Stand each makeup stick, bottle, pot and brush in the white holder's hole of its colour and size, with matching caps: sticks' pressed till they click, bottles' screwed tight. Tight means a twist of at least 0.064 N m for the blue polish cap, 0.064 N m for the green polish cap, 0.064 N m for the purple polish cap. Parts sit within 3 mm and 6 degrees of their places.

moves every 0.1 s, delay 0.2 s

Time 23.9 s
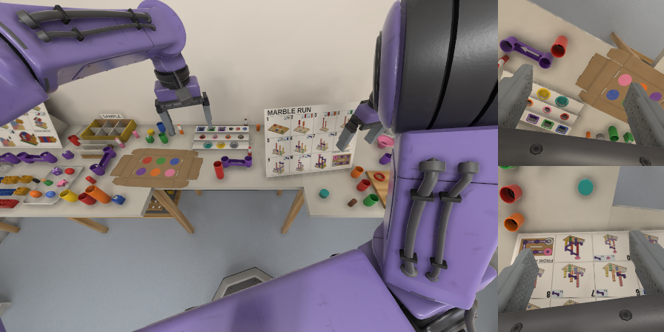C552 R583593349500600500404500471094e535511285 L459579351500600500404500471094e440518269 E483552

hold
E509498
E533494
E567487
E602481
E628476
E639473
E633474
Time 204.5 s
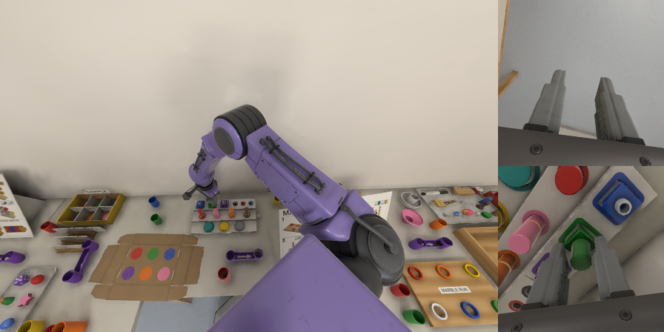C548 R456675356500600500410500543029e497553327 L361656196500600500521500402033e397525197 E462548

R500500500500429500500e521506520
R500500500500429500500
R500500500500429500500
R500499500500429500500
R500499500500429500500
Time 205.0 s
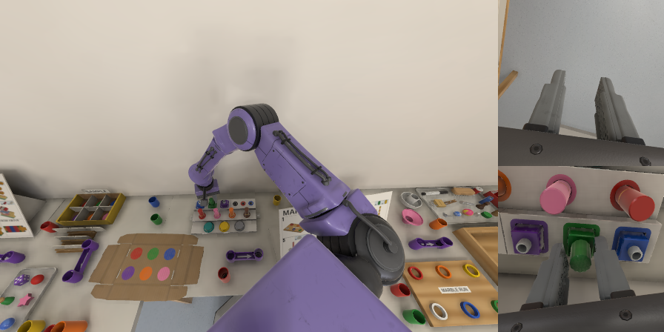C548 R456675356500600500408500462029e503554332 L361655196500600500521500402033e398525197 E462548

R500500500500429500500
R500500500500429500500
R500500501500429500500e521514516
R500500500500433500500
R500500501500450500500
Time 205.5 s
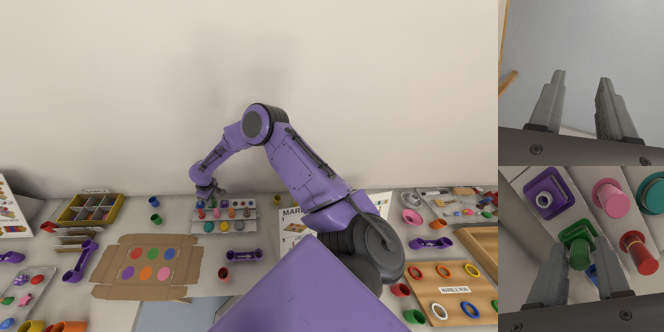C548 R456675356500600500475500403029e510558338 L361655196500600500521500402033e398525197 E462548

R500500500500470500500
hold
hold
hold
hold
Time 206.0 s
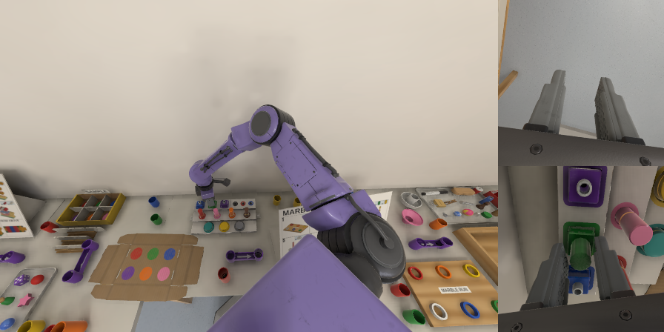C548 R456675356500600500528500404029e515562342 L361656196500600500521500402033e397525197 E462548

R501500501500500500482
hold
hold
R500500500
R500500500500502500500
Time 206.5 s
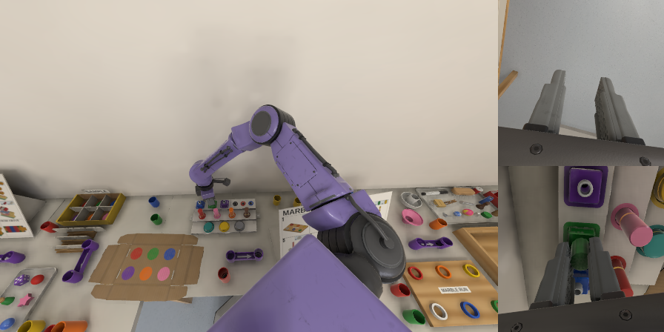C548 R456675356500600500529500404019e515562342 L361656196500600500521500402033e397525197 E462548

R500501500500508500500
R500502500500518500500
R500502500500536500500
R500502500500554500500
R500502500500567500500e483489487
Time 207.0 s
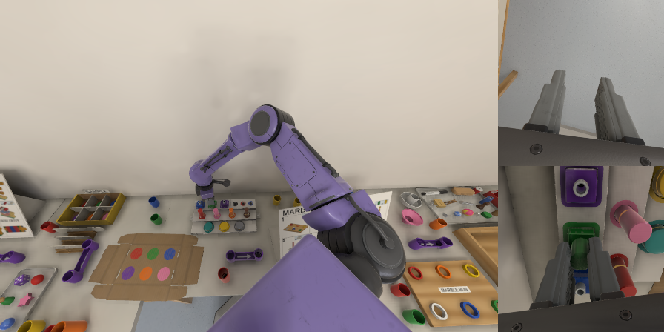C548 R456675356500600500519500402018e514561342 L361656196500600500521500402033e397525197 E462548

R500502500500574500500
R500502500500576500500
R501502500500577500500
R501501500500577500500
R500501500500578500500e480492482
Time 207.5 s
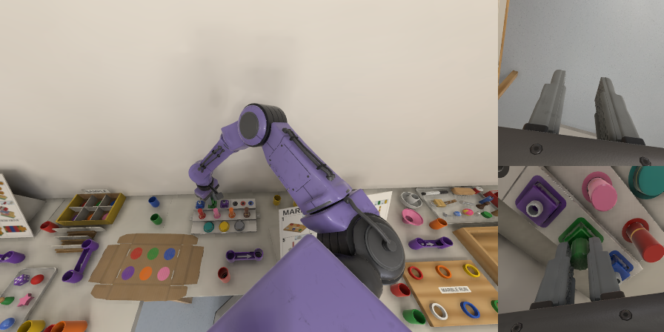C548 R456675356500600500431500428018e507556336 L361655196500600500521500402033e397525197 E462548

R500501500500578500500
R500501500500578500500
R500501500500577500500
R500501500500577500500
R500501500500577500500
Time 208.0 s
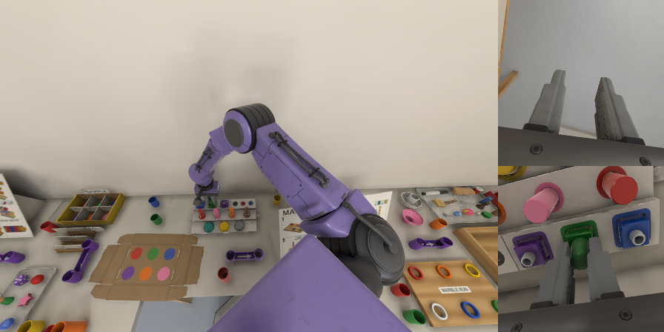C548 R456675356500600500401500510018e501554330 L361655196500600500521500402033e397525197 E462548

R500501500500577500500e483499481
R500501500500577500500
R500500500500573500500
R499500500500555500500
hold
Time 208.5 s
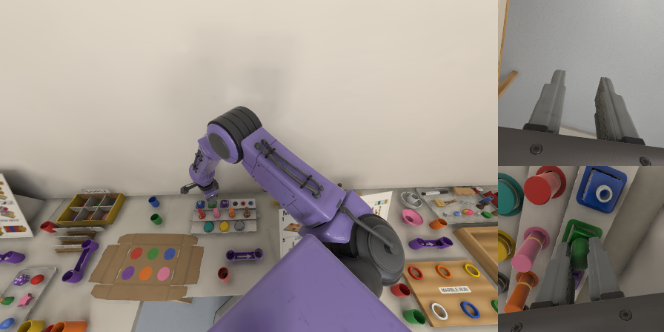C548 R456675356500600500455500589019e494553323 L361655196500600500521500402033e398525197 E462548

hold
hold
hold
hold
R500501501500501500514
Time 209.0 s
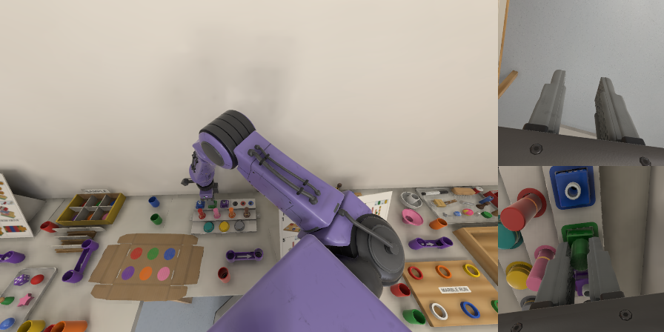C548 R456675356500600500491500600018e491553319 L361655196500600500521500402033e398525197 E462548

hold
hold
R501500500
R501498500
R502489499
R505480500500499500500
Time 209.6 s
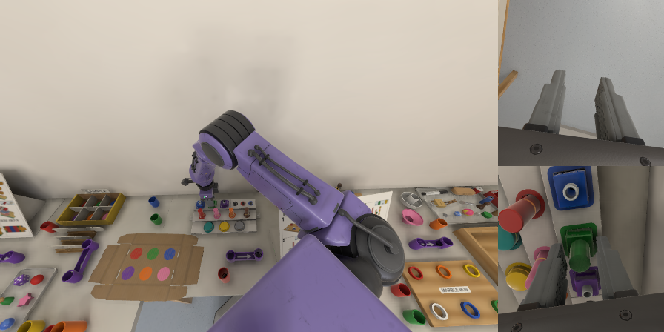C548 R456675356500600500492500600032e491553319 L361655196500600500521500402033e398525197 E462548

R519476501500496500500
R536477503500492500500
R554481503500487500500
R566483504500483500500e540466517
R573485503500479500500e546467519
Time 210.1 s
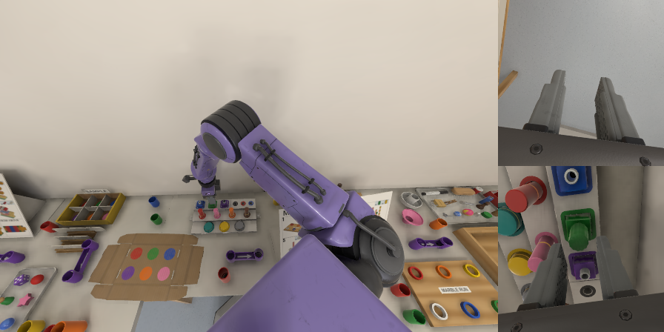C548 R461669356500600500489500599032e494547319 L361655196500600500521500402033e398525197 E462548

R575486502500477500500e550470519
R574487501500475499500e551473517
R573488501500474499500e552477515
R570489501499473499500e552480513
R569490501499473499500
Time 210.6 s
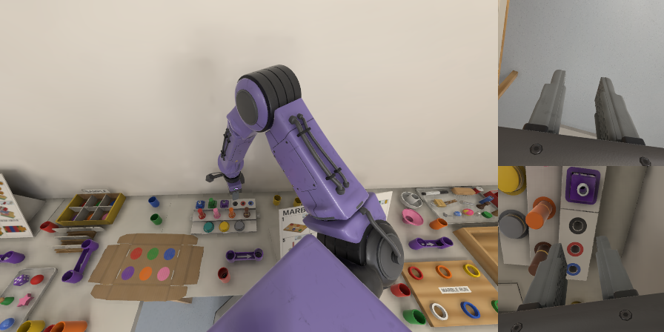C548 R489663358499600501460499592032e514532327 L361655196500600500521500402033e398525197 E462548

R566490501499473500500
R564490501500473500500
R562491501500473500500
R561491501500473499500
R560491501500474499500
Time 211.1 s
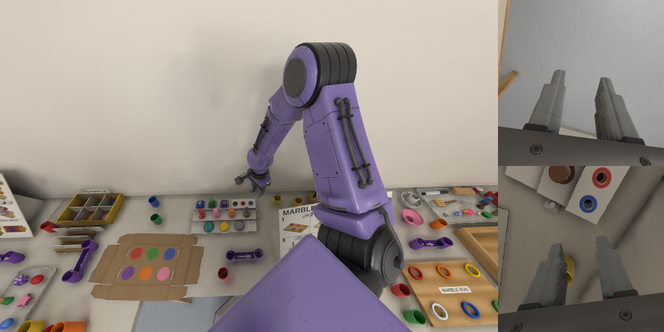C548 R515659359499600500431499572032e535526330 L361655196500600500521500402033e398525197 E462548

R559491501500474499500
R558491501500474499500
R558492501500473499500
R557492501500473499500
R557492501500473499500
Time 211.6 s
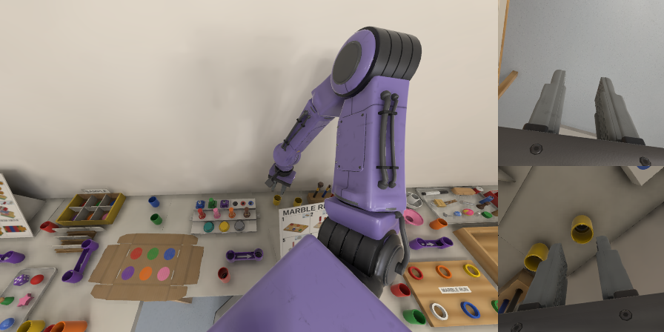C548 R537655359499600500410499544032e555523327 L361655196500600500521500402033e398525197 E462548

R557492501500474499500
R558492501500474499500e542500480
R558492501500474499500e531498482
R559492501500473499500e516496486
R559492502500473499500e505495490
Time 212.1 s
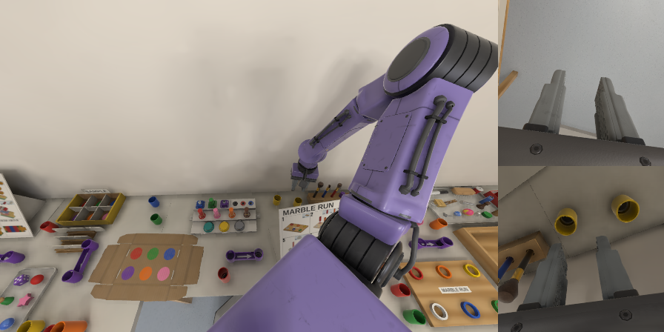C548 R556652360499600500401499514032e570523322 L361655196500600500521500402033e398525197 E462548

R560492502500473500500e500496494
R561492503500473500500e500498497
R562493503500473500500e503501499
R565495504501473499500e507505502
R566497505501473499500e511509504
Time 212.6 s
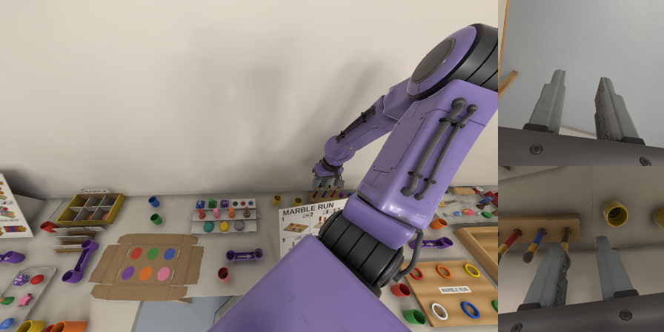C548 R581649360499600500403499476032e575522317 L361655196500600500521500402033e398525197 E462548

R569501506501473499500e515514506
R570506507500473499500e520521509
R571516508500473499500e523530515
R568526510500474499500e524539520
R559541512500476500500e523549526
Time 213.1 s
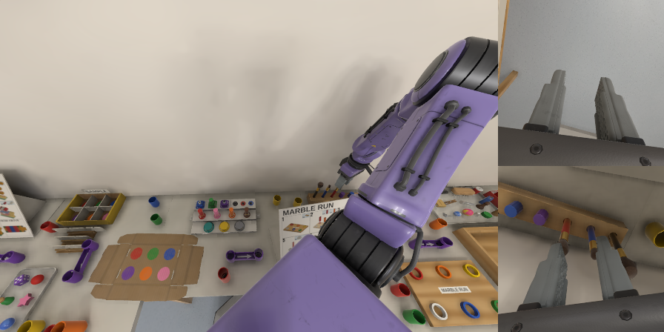C548 R604649362500600500415500448032e580526319 L361655196500600500521500402033e398525197 E462548

R547552514500478499500e520556528
R532555513501482499500e514555527
R520551511501486499500e508548522
R510536506501491499500e504533515
hold
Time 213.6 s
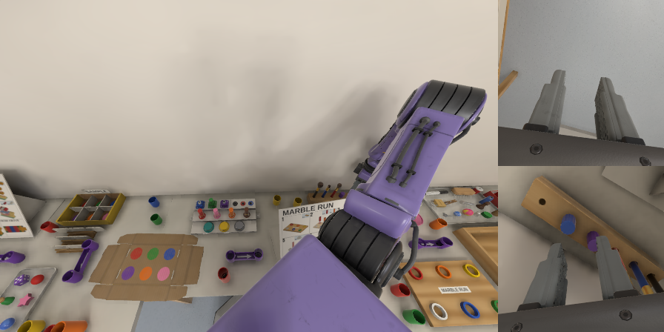C548 R625663366499600499435499424032e588544328 L361655196500600500521500402033e397525197 E462548

hold
hold
hold
hold
R500510500
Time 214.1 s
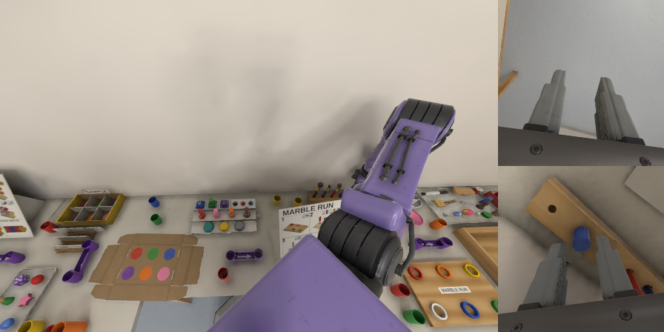C548 R628672368500600500441500419032e589552331 L361656196500600500521500402033e397525197 E462548

R500518500
R500523500
R500522501
R500516500
hold
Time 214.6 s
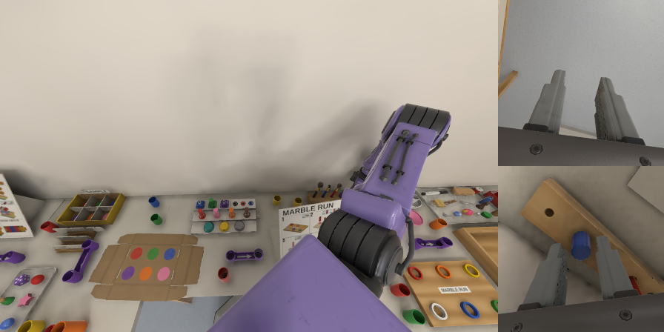C548 R628678368500600500441500419032e591557332 L361656196500600500521500402033e397525197 E462548

hold
R500500500
hold
hold
R500500500500500500468
hold
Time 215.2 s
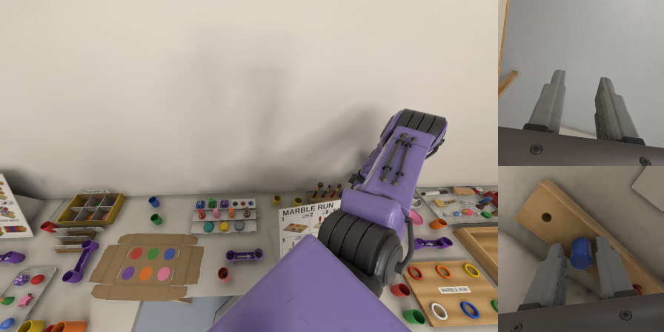C548 R628680368500600500441500419032e591558332 L361656196500600500521500402033e397525197 E462548

hold
hold
R500493500
R500481500
R498466499499499501500
R495452495499497501500e482460496
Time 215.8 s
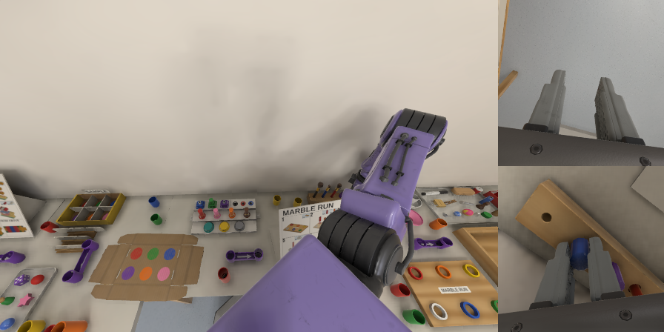C548 R627678368500600500441500419019e591557332 L361655196500600500521500402033e397525197 E462548

R486444488499495501500e472450495
R474442481500493500500e462444494
R461446476500492500500e457442490
R449453474500491500500
R439461475499490500500
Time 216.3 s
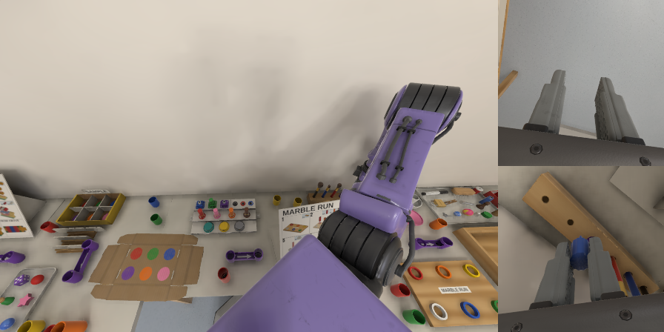C548 R623661365500600500445500416019e584544331 L361655196500600500521500402033e397525197 E462548

R433469477499488501500
R429475480499487501500
R427480484499486501500
R425484487499486501500
R424488489499486500500
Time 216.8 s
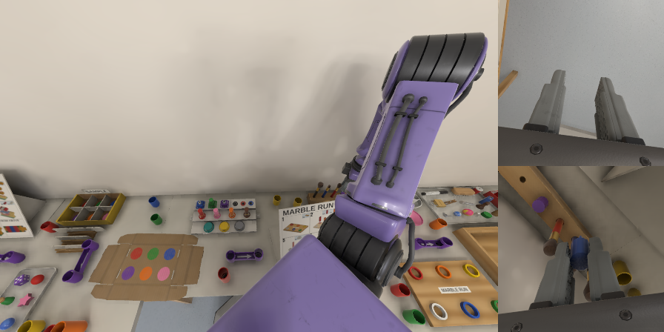C548 R597647356500600500459500409019e565522323 L361655196500600500521500402033e397525197 E462548

R422491492499485501500e455483486
R422493494500485501500
R422495495500484501500
R422497497500484501500
R422499498500483500500
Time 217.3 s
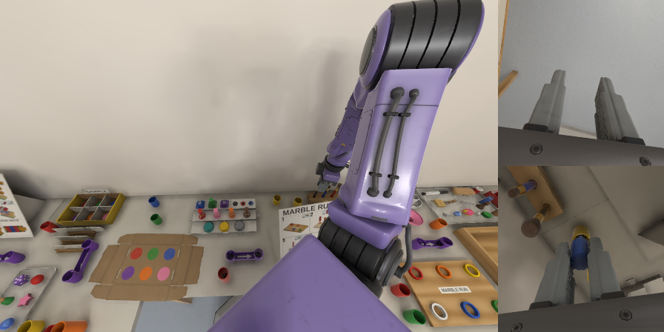C548 R569643353500600500477500403019e548515317 L361655196500600500521500402033e398525197 E462548

R421501499499483501500
R421502501500483501500
R421504501500483501500
R421505502500483501500e459507494
R421506502500484501500
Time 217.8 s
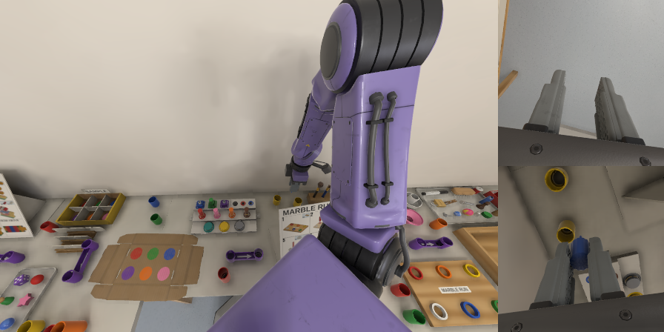C548 R542642353501600500496500400019e536514314 L361655196500600500521500402033e398525197 E462548

R420507503499484501500
R420508503499484501500
R420510503499484501500
R421511503500484501500
R421512503500485501500
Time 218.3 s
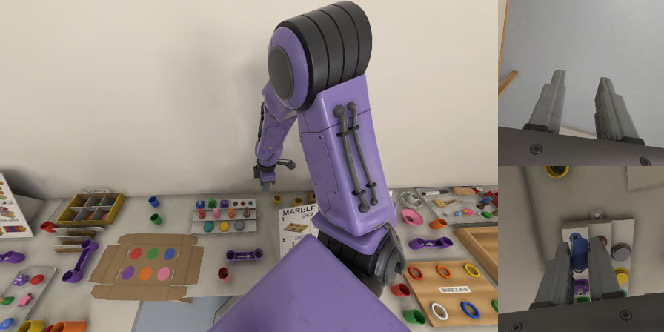C548 R513645355501600500517500401019e520517312 L361655196500600500521500402033e398525197 E462548

R421513503500485501500
R421514502500486501500
R420515502500486501500
R421517501500487502500e472531507
R421518500500488502500e478533513
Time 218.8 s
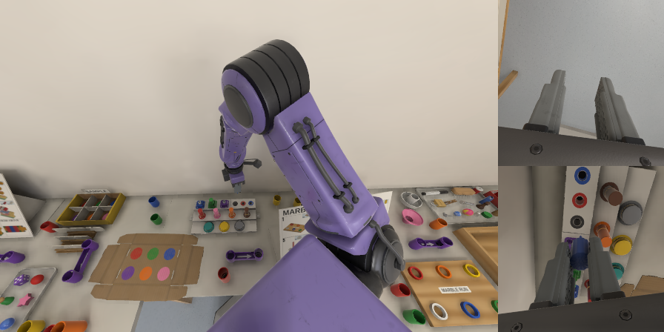C548 R485649356501600500535499406019e506525311 L361655196500600500521500402033e398525197 E462548

R423520500500489501500e480537517
R423522499500490501500e481542519
R429524499500491501500e483544519
R439524498e485543516
R455520498500496502500e489535512
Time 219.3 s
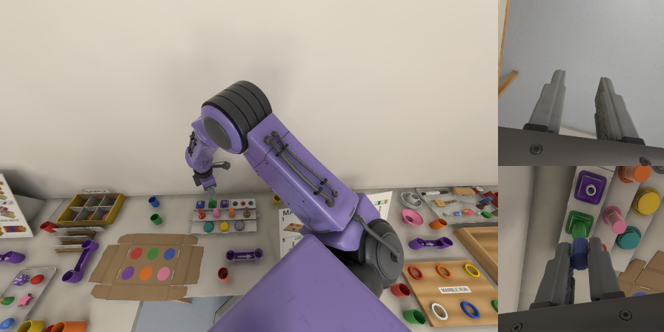C548 R456656356501600499549499413019e496538315 L361655196500600500521500402033e398525197 E462548

R473513498e494522507
Re498511504
hold
hold
hold
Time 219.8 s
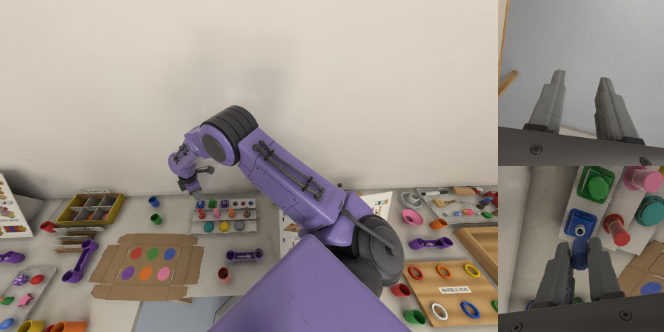C548 R442662355500600499553500416019e492550319 L361655196500600500521500402033e398525197 E462548

hold
R499503500
R499506501501500499500
R499510501
R500515501
R500521501
R500526500
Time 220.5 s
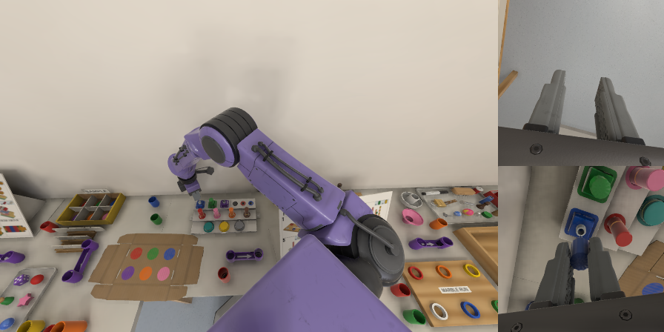C548 R441664355500600500553500415019e491552319 L361655196500600500521500402033e398525197 E462548

R500526500
R500523500500503501500
R500516500500520501500e498512503
R500509500500541501500e499506501
R500504500500558500500e499503500
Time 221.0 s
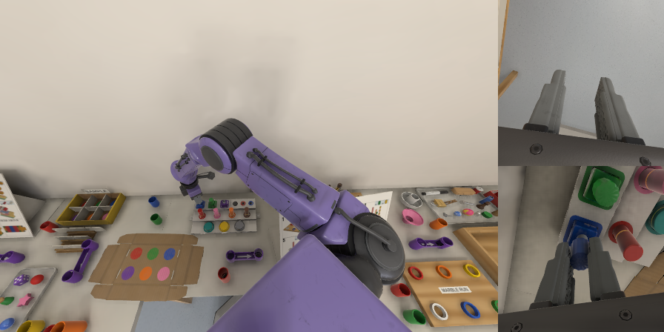C548 R441673356500600500552500415019e490559321 L361655196500600500521500402033e398524197 E462548

R501502500500566500500e500501501
R501501500500570500500e500501502
R501501500500571500500e501501503
R501501500499572500500e501501502
R500501500499571500500e500502501
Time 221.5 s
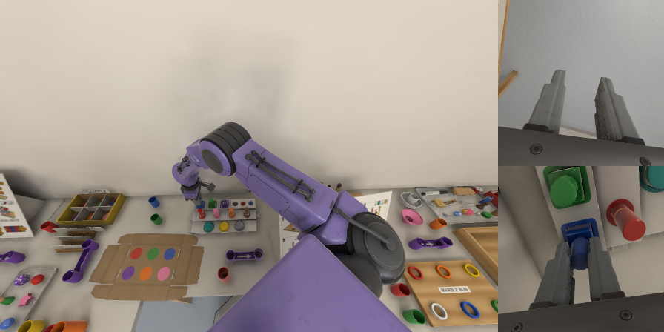C548 R441674356500600501490501400019e489560321 L361656196500600500521500402033e397525197 E462548

R500501500500571500500e499501499
R500501500500571500500e499501499
R500501499500572500500e500501501
R500501499500572501500
R500501499500572501500e500500500
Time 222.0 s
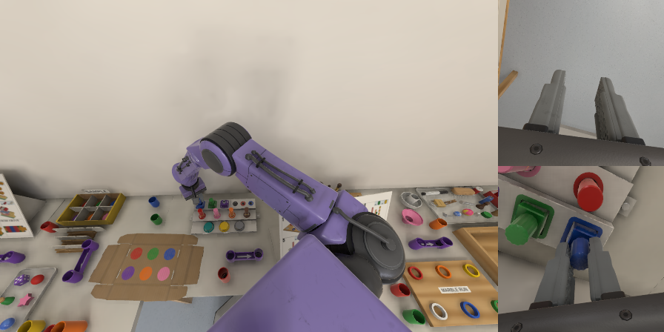C548 R441675356500600500410500457019e489560321 L361655196500600500521500402033e397525197 E462548

R500501499500571501500e500500500
R499501500500571500500e501502502
R499500500500571501500e502500503
R499500500500571501500e501500502
R499500500500568501500e501500502
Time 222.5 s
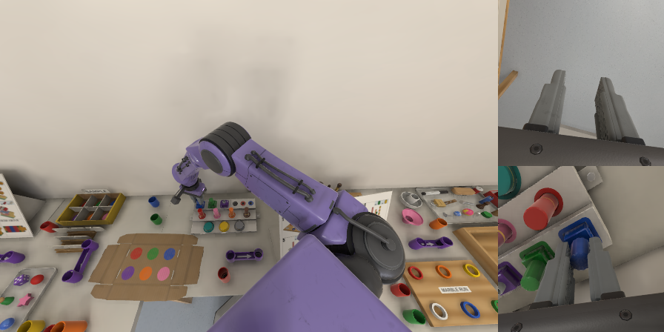C548 R442674356500600501407500538019e489560320 L361655196500600500521500402033e398525197 E462548

R499500500500551501500
hold
hold
hold
hold
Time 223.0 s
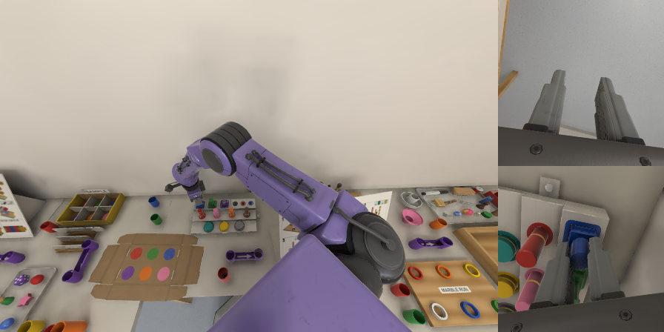C548 R442675355500600500461500592019e489560321 L361655196500600500521500402033e397525197 E462548

hold
R499500501500500500510
hold
hold
R500500500
